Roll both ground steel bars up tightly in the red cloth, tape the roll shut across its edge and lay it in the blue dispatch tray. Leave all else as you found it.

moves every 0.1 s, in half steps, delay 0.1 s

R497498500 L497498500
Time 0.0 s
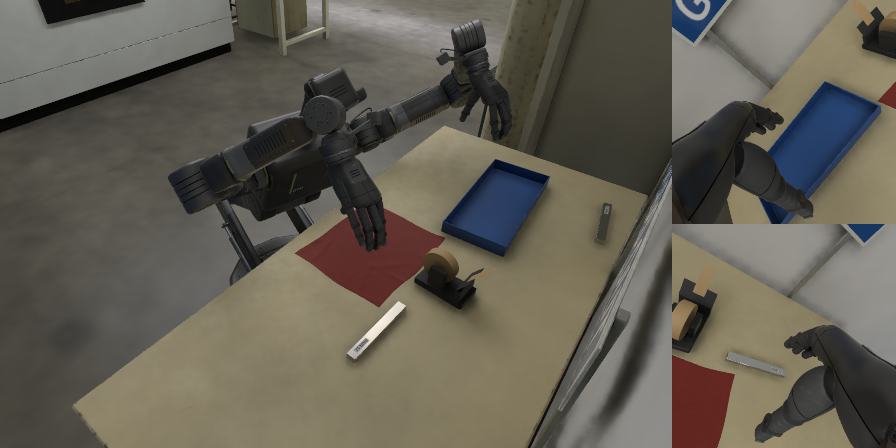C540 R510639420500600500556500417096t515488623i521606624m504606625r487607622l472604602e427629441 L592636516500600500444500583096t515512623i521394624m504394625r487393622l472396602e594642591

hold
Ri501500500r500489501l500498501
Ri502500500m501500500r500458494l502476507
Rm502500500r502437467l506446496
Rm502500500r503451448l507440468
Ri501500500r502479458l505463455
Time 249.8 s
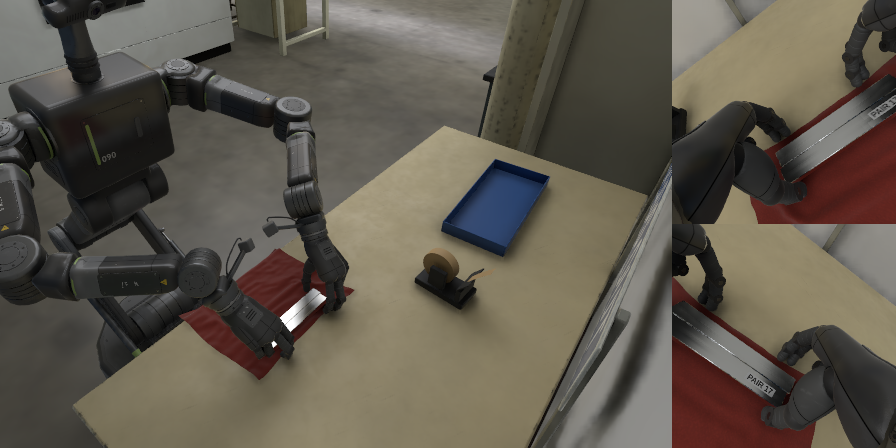C540 R464688388506598517586503448059t515507624i524579625m507582625r490540566l478539560e361636388 L487688416485598491432497573059t515493625i524419625m507418625r490460566l479461559e469632518

R493502507t500507500i500497500m500499500r500500499l500501499 Lt500487499i500504499m500505499r500500497l500500497
R493502507t500512500i499495500m500496500r500500497l501500497 L493502504t501485498i499507499m500508499l501500497
Rt501516499i499492499m500492499l501500497 Lt501487498i499508499m499509499r500500497
Rt501514498i499492499m499491499r500500497l501501497 L496500504t500502501i500498501m500499502r500500502l500500502
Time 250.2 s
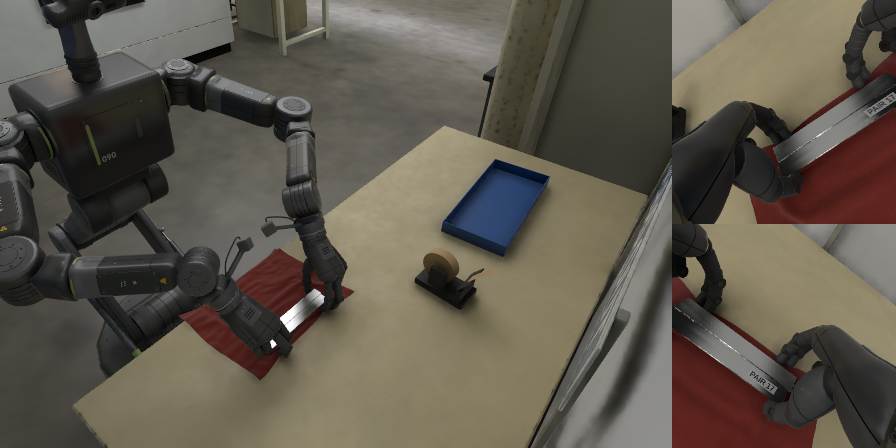C540 R463688389506598517585503448045t515516624i523575625m507578625r490540564l479539557e360636387 L487689417485598491432496573042t515481623i523424625m506424624r490460563l479461557e469632518

Rt500498500i501504500m500500501r500500502l500500502 L497500503t500505501i501497501m500497502r500500502l500500502
Ri501505500m500504501r500500502l500500503 Lt499505501m500496502r500500502
Rt500496500i501505500m500505501r500500502l500500502 Lt500502500m500496501r500500501l500500501
Rt500498500i500502500m500505501r500500501l500500501 Lm500496501l500500501
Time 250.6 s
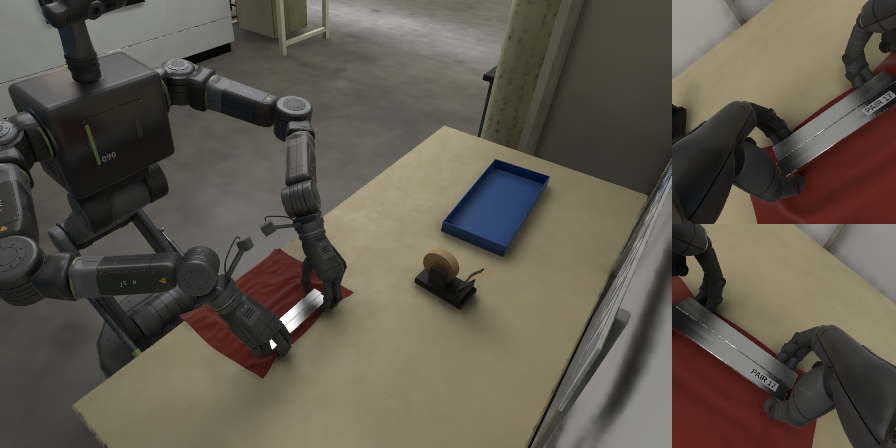C540 R463688389506598517585504448048t515515624i524579625m506576624r490540565l479539559e360636387 L486688417485598491432496573048t515486625i524421626m506423625r490460565l479461559e469632518

Rt500499500i500499500 Lm500495502
R499502501499500499500t500506500i500495500m500497501 L499502501497500497500t500494500i500505500m500503501
R499502501494500492500t500506500 L499504501493500493500t500495500m500504501
R499502501494500489500t500505500i500495500m500496501e487502493 L499504501493500493500t500495500i500506500m500505500
Rt500499500i499500500m500496500 L497502503496500496500t500501500i499500500m500505500e503498506
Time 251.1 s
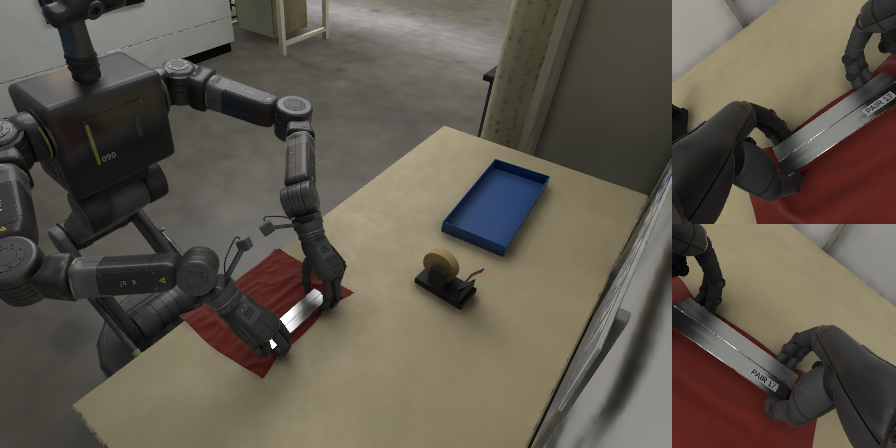C540 R463689389509599514586499448043t515517624i524576625m506575625r490540566l479539559e358637386 L487688417488599488432501573042t515482625i524424626m506426625r490460566l478461559e470633520

Ri500501500m500495500 Lt500500499i500499500m500505500
Rm500495500 Lt500494499i500505499m500503499
Rm500495500 Lt501480496i499512498m500509497r500499498l500500498
Rm500495500 Lt502467491i498518496m499515495r500500497l501500497
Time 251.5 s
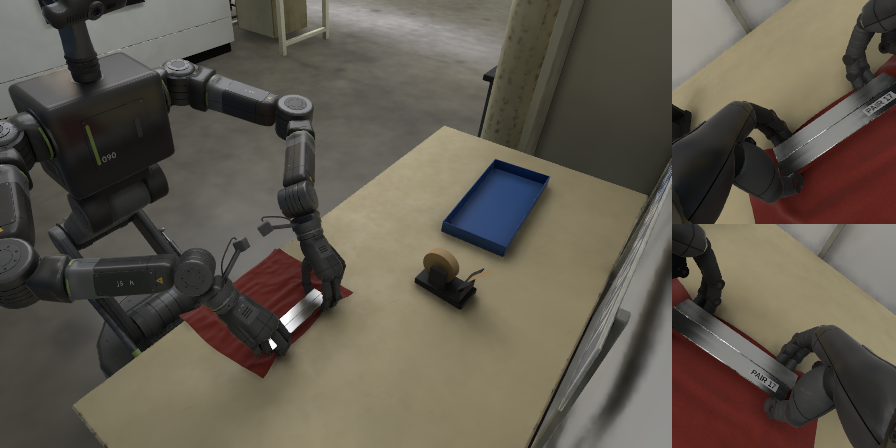C540 R464689388511598514585497448044t515515624i524577625m506572626r490540566l479539559e358636386 L487689417489599487432503573041t515483624i524426626m506427625r490460566l478461559e470632520

R496498501m500494500 L499496501t503464488i498519495m499516494r500500497
R496490501 L499490501m499517494r500500497l501499498
R497484503m500493499 L499482501t503465488i498520495r500500497l501499498
R499478501m500492499 L499476501t503464488m500518494r500500497l500500498
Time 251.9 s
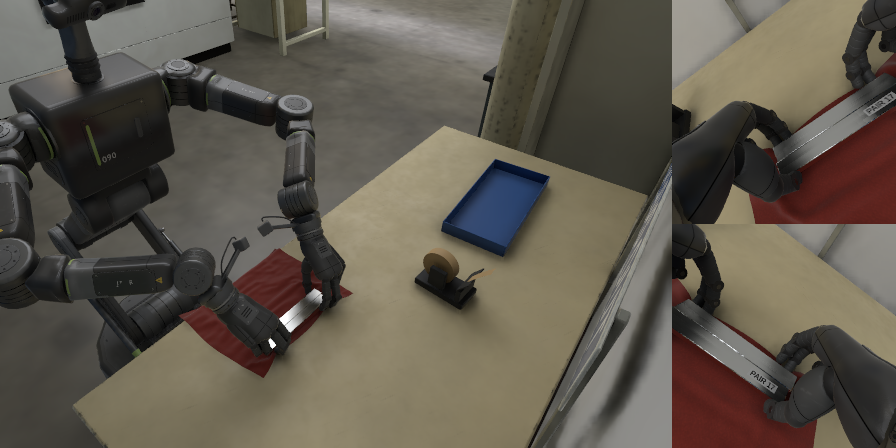C540 R463688388511598514585498448044t515514624i524577625m507570627r490540566l479539559e358636386 L487689417489599487432502573038t515480624i524426625m506428625r490460562l479460556e470632520

R497478503t500509499i499497500m500495498 L499474501i498521495r500500497l500500498
Rt501523496i499490499m499489495r500501498l500500498 Lr500499497l500500498
Rt501522496i499490499m499491496r500500497l501500497 Ll500499498
Rt501516496i499491498m499491497r500500497 Ll500499498
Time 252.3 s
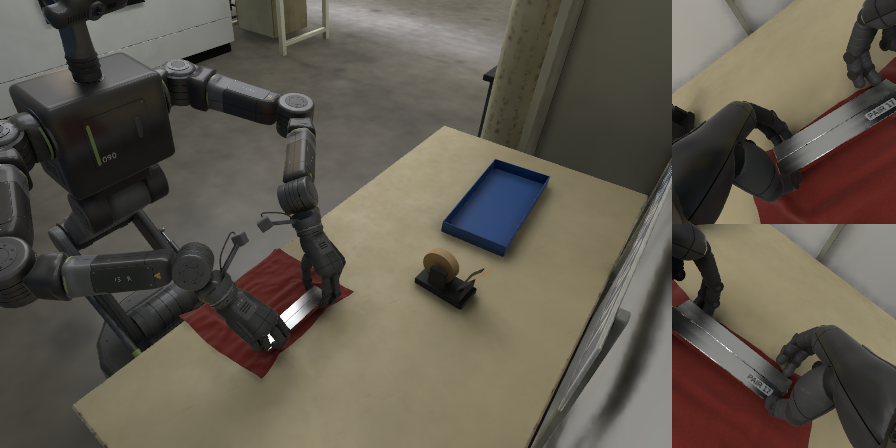C540 R463685389511598514586498448022t516529622i523570625m506561623r490540565l478539558e358635386 L486686417489599487432502573038t515480624i524427626m507428625r491460558l479460553e470630521

Rt501510498i499492499m500493499r500500497l501501498 Lr499499499
Rt499490504i501502502m501504504r500500503l500500503 L499498501r499499499l500499499
Rt499491505i501501502m501502504
Rt499495503i501499501m500499502 Lr500499499
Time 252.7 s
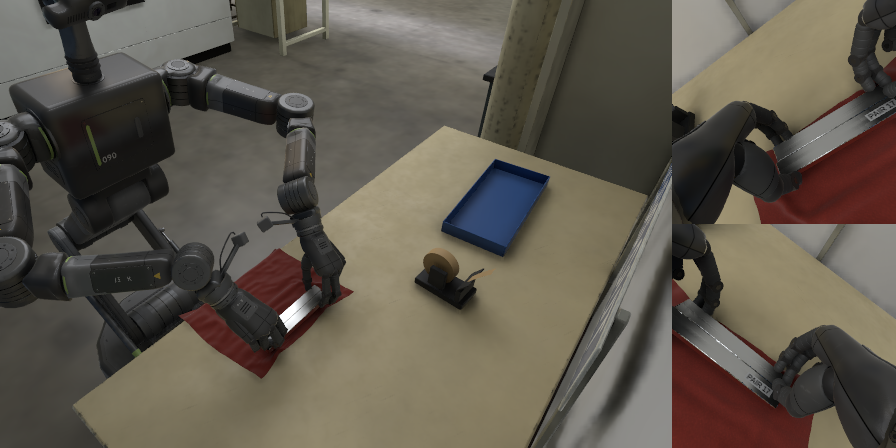C540 R463685389511598514585498448012t516534623i523565625m506557624r490540564l479539558e358635386 L487686417489599487432502573038t515480624i524427626m507428625r490458557l478459551e470631521

Rt500503501i500495500m500497501 Lr500499499
Rt500506500i500495500m500496501 Lr500499499
Rt500506500i500495500m500496501
Rt500506500i500495500m500497500
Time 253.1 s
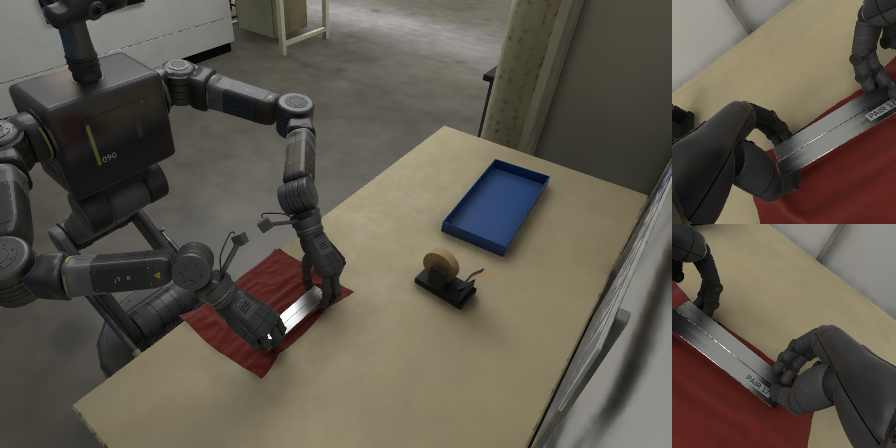C540 R463685389511598514585497448007t515535625i523560626m506553625r490540566l479539560e358635386 L487686417489599487432502573038t515480624i524427626m507428625r490457556l478458551e470631521

Rt500505500i500494500
Rt499505500i500494500
Ri500494500
Rt501513495i499494497m499494497r500500499l500500499
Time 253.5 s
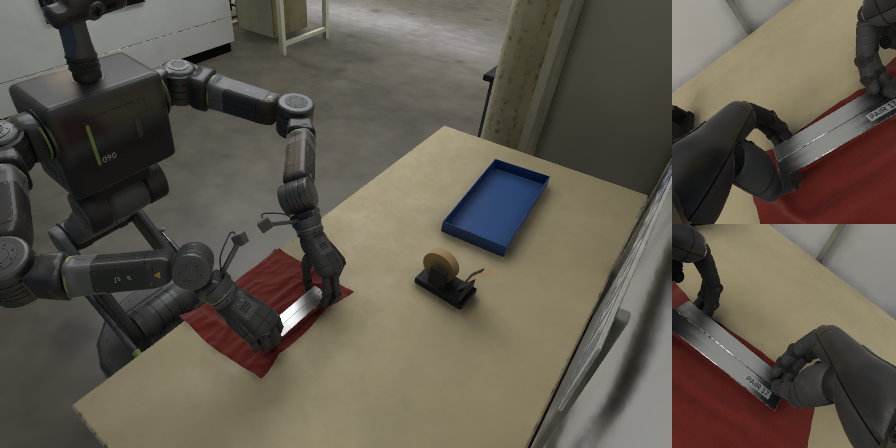C540 R463685389511598514585497448000t515541625i524554626m506550625r490540566l479539560e358635386 L487686417489599487432502573038t515480624i524427626m507428625r490457556l478458551e470631521

Rt503526488i497489494m499489494r500500497l500500497
Rt502519492i498493496m499492496l501500497 Lt504463488
Rt500508497i499497499m499497499r500500497l501501497
Rt500502499i500499500m499500500r500500497l501501497
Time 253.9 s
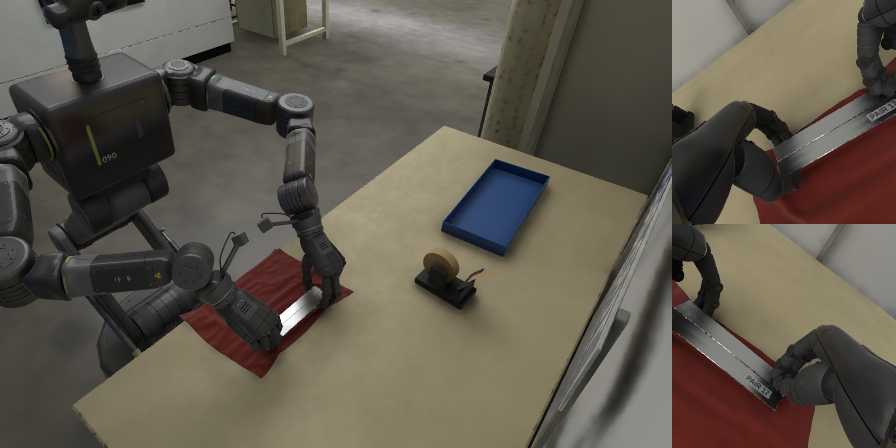C540 R463685389511598514585498448000t516545623i523552625m506549624r490540563l479539557e358635386 L487686417489599487432502573038t515480624i524427626m507428625r490457556l478458551e470631521

Ri500499500r500500497
Rt500502499i500499500r500501498l500501498
hold
Rm500500501l499500500
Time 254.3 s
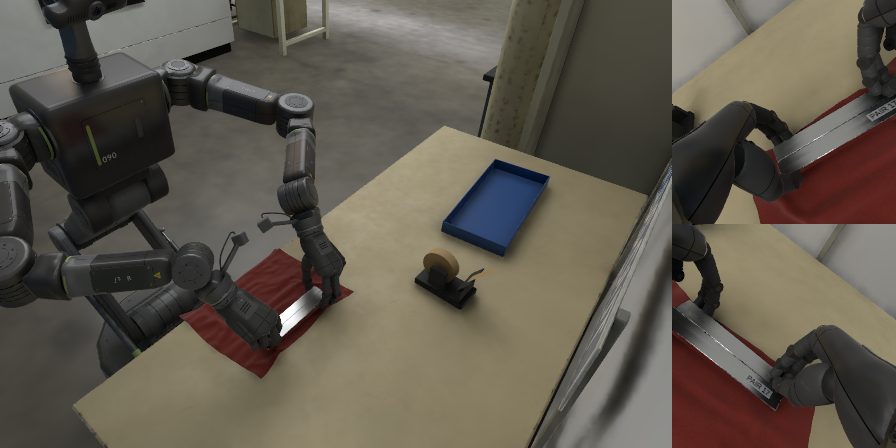C540 R463685389511598514585498448000t516543624i524553626m506549624r491541560l478541554e358635386 L487686417489599487432502573038t515480624i524427626m507428625r490457556l478458551e470631521

Rt500503499l500500501
hold
Ri499498499
hold
Rl500499500
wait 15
Rt501502498
hold
Rt500503499
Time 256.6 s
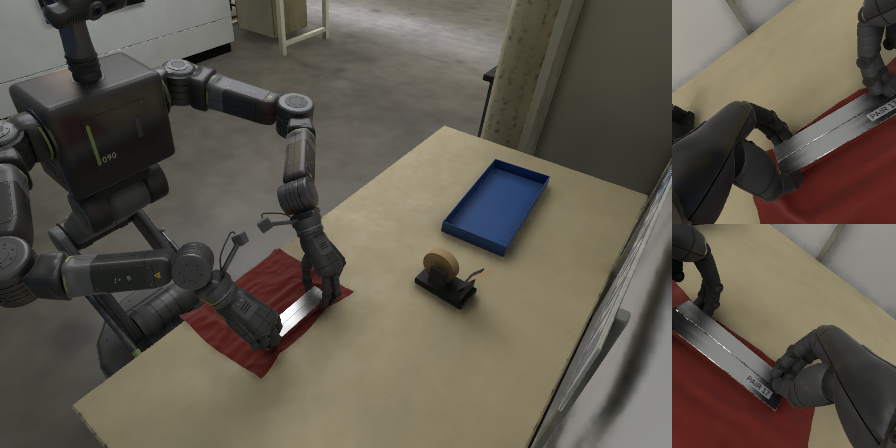C540 R463685389511598514585498448000t516542623i523552625m506549624r490541560l478540555e358635386 L487686417489599487432502573038t515480624i524427626m507428625r490457556l478458551e470631521

hold
Lt503463488
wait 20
R499496501t500501499i500501500m500503501r499500501 L499498501
R497494500t500490501i501510501m500513502r500500502l501500502 L499502501t501472492i498515497m499514496
R499494501t500475501i501520501m500525502l501499504 L497506503t500490498i499505499m500505499
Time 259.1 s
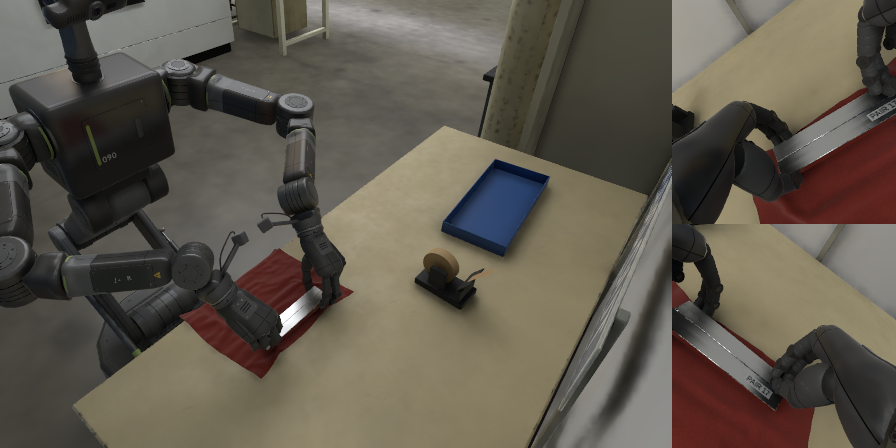C540 R463685389511598514585498448000t516541624i524555625m506553625r490541561l479540555e358635386 L487687417489599487432502573038t515480624i524427626m507428625r490457556l478458551e470631521

R499494501t500470500i500523500m500527501r500500502l500499504 L497506503t500501500i500499500m500499500
Ri499519499m500523499r500500502l500499502 Lt500501500i500499500
Ri499511499m500512499r500500502l500500502 Lt500501500i500498500m500498500
Rt499497500m500504500r500500502 L499498501t500501500i500498500m500498500
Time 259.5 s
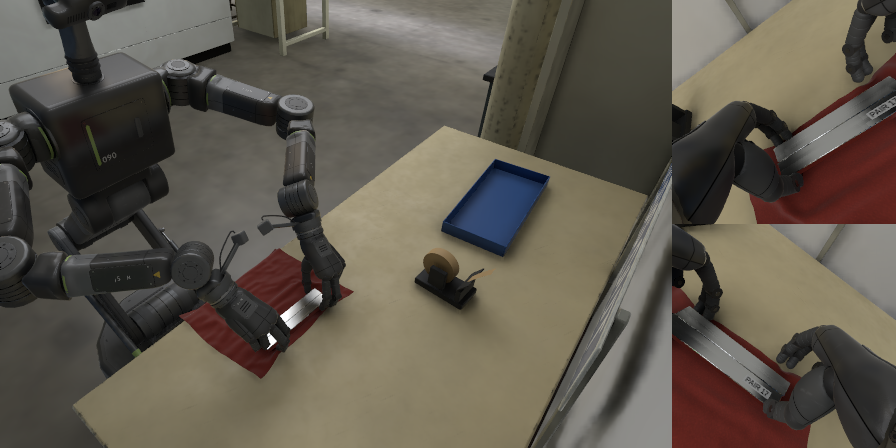C540 R463684389511598514585498448055t516512624i523580625m506583625r490541564l479539559e358634386 L487688417489598487432502573043t515483625i524425626m507426626r490457556l478458551e470632521

Ri500502500m501500500r500500502 Lt500505500i500495500m500495500r500501501l500501501
R496498501 Lt500508500i500493500m500492500r500503503l500500503
Lt500505500r500502506l500501504
R496496501 Li500498500l501503504
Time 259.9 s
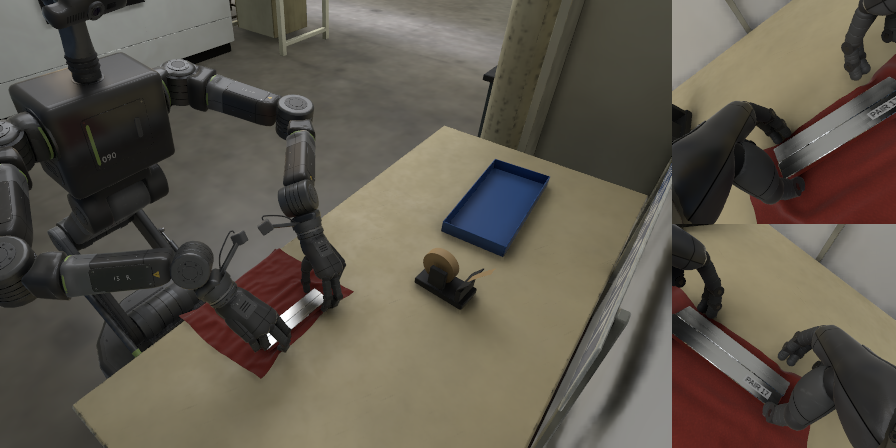C540 R463685389511598514585498448056t515511624i523582625m507583625r490541566l479539560e357634385 L487688417489598487432502573056t515490625i524418626m507418626r490460559l478459554e470632521

Lt500499500r500500503l501502504
Lr500500502l501501504
Lr500500502
Lr500500502
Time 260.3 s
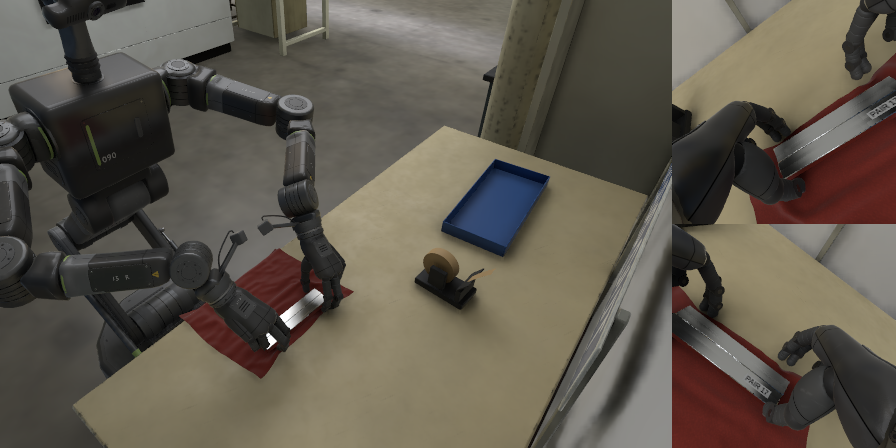C540 R463684389511598514585498448056t515511624i523582625m507583625r490541566l479539560e357634385 L487688417489599487432502573056t515489625i524418626m507417626r490460564l479461559e470632521

Lr500500502l500500501
Lr500500502
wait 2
R494510503t500504500i500499500m500499499
R492520506t500508500i500497500m500496499r500500499l500500498 Lt500498500i500502500m499502500
R492528506t500501500i500499500m500499500r500500501l500500499 L499502501t500496499i500501499m499503499
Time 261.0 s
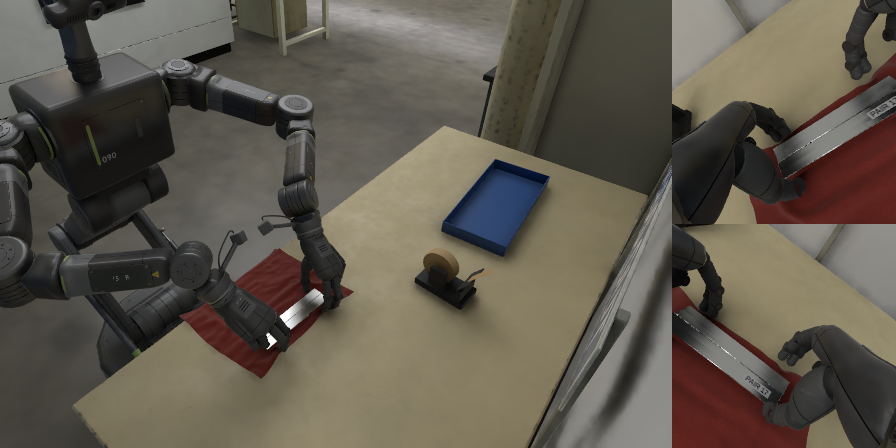C540 R462686389511598514585498448054t515513624i523581625m507582625r490541566l479539560e357636385 L487688417489599487432502573056t515489625i524418626m507417626r490460566l479461560e470632521

R494522506499500499500 L499506501499500499500t501487498i499506499m500507498r500499498l500499498
R497514503t500497500l500500501 Lt500497500i500502500m500502500r500499500l501500500
Lt500503501i500499500m500499501r500500501l500500501
Lt499506501i500498500m500497501
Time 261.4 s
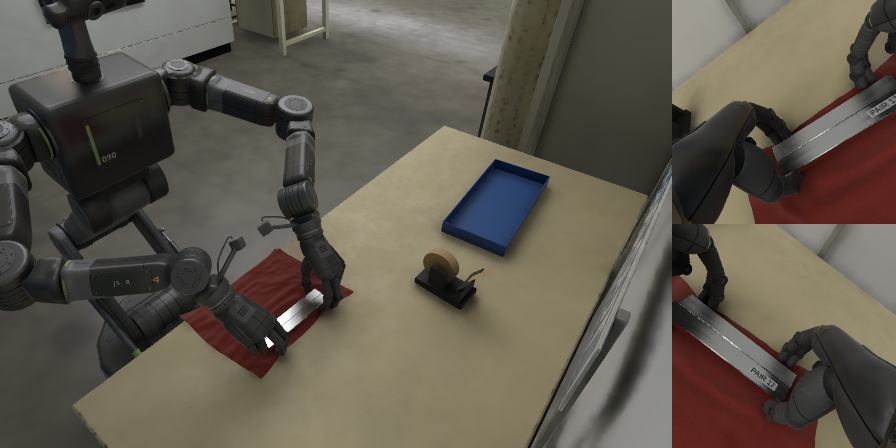C540 R462689389512598513585497448052t515514624i523581625m507581625r490541566l478539559e356637385 L486689417489598486432503573045t515482624i523422625m506422625r490459565l479461559e470632521

Lt499506500i500499500
Rt500497501 Lt499505500
R497506503t500501500i500497500m500498500 Lt500498500i500503500m500503500
Rt500504500i500495500m500495500 Lt500495500i500505500m500505500
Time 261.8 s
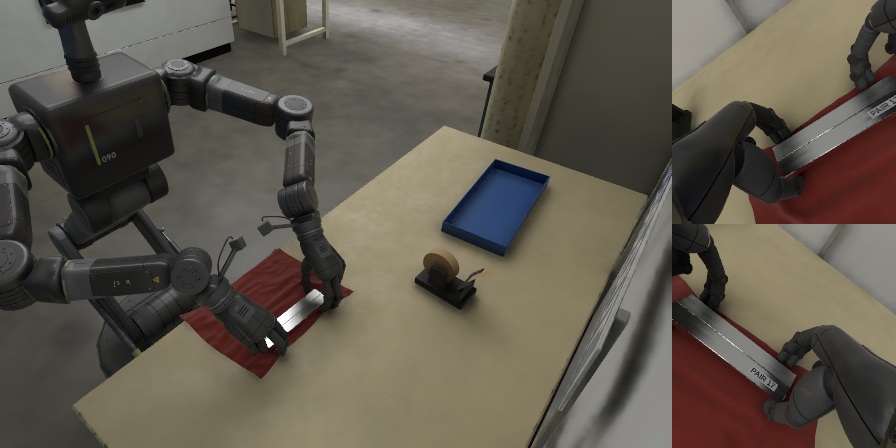C540 R462689389512598513585497448051t515514624i523580625m507581625r490541566l478539560e356637386 L487689417489598486432503573050t515486624i524421625m506420625r490460566l478461560e470632521

Li500505500
Rt500504500i500495500m500495500 Lt500495500i500505500m500505500
Rt500504500i500495500m500495500 Lt500496500i501500500m500505500
Ri500501500 Lt500501500i500499500m500505500
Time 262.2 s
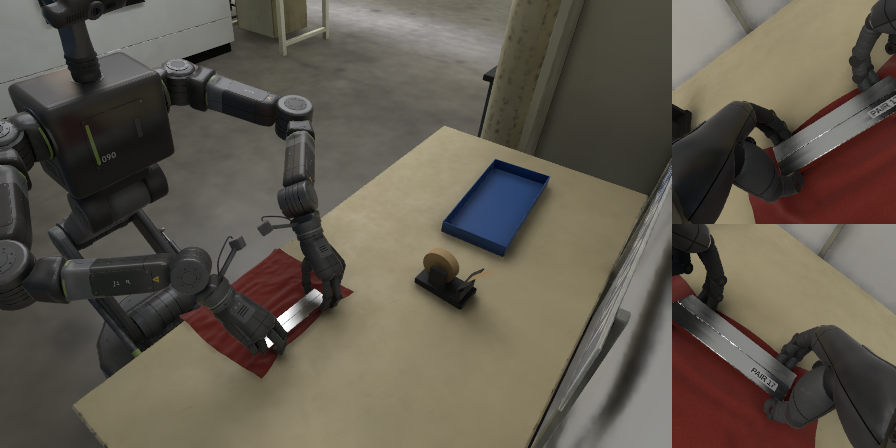C540 R462689389512598513585497448045t515515624i523575625m507575625r490541566l478539560e356637386 L487689417490598486432503573043t515483624i524425626m506425625r490460566l478461560e470632521

Rt500500501i500501500m500495500 Lm500505500
Rm500495500 Lt500498500i500501500m500501500
Lt500485498i499508499m500506498r500500498l501500498
Rm499495500 Lt502471493i499514497m499512495r500500497l501500497
Rm499494500 Lt503463488i498518496m499518494r500500497
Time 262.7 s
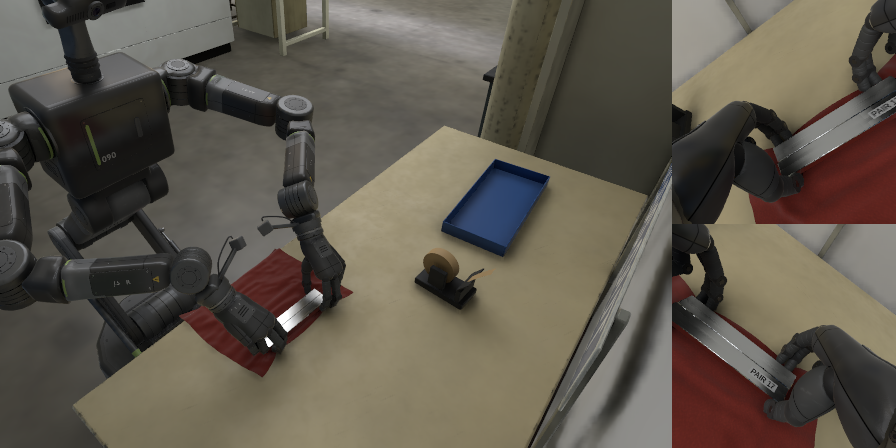C540 R462689389512598513585497448045t515515625i523576625m507572626r490541566l478539560e356637386 L487689417490598486432503573040t515482624i524426625m506427625r490460565l479461559e470632521

Rt500500499 Lt503464488i498518496r500500497l501500497
Rt501515498i500494499m500494498r500500498l501500499 Lr500500497
Rt502529494i499487498m500488495r500500497l501500497 Lt503464488i498519495m500518494r500500497l501500498
Rt503539489i499483496m499483493 Lt503463487r500500497l500500498
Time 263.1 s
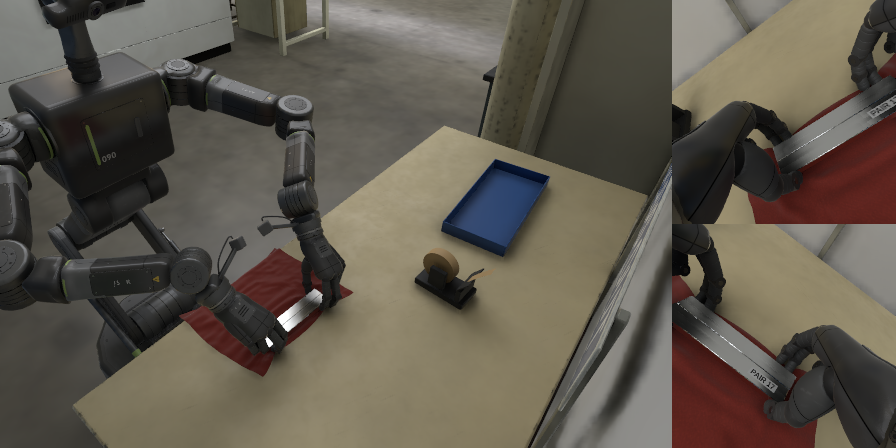C540 R462689389512598513585496448041t515516624i524573625m506570625r490541565l479539559e356637385 L487689417489598486432503573038t516480624i523427625m506428625r490460561l479461556e470632521

Rt503538488i498483496r500500497l501500497 Li499520495m499519493l500500498
Rm499482493r500500497 Lr500499497l500500498
Rt503538488i498482496l501500498
Rm499481493r499500497l500500498 Ll500499498
